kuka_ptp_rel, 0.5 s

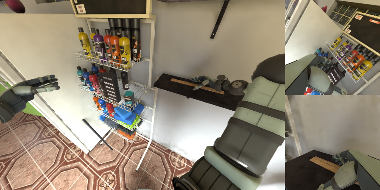R joints 163 36 -77 94 -76 -3 23, 409 -560 200, 63 55 -55, 71 -70 12, 81, tips 13 -10 103, 18 89 104, 3 90 105, -11 90 102. L joints 144 61 66 124 21 10 37, 496 82 358, 24 -97 -6, -97 -24 8, 81, tips 13 10 103, 18 -89 104, 3 -89 105, -11 -90 102. Torso joints 812. Camera 128 -43 524, 67 -37 -64, -48 -88 0

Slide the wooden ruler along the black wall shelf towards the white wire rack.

R: PTP_REL {A1 -0.37, A2 0.55, A3 0.21, A4 -0.53, A5 0.07, A6 -0.11, A7 -0.58}
L: PTP_REL {A1 -0.01, A2 -0.08, A3 0.01, A4 -0.02, A5 0.00, A6 0.04, A7 0.04}
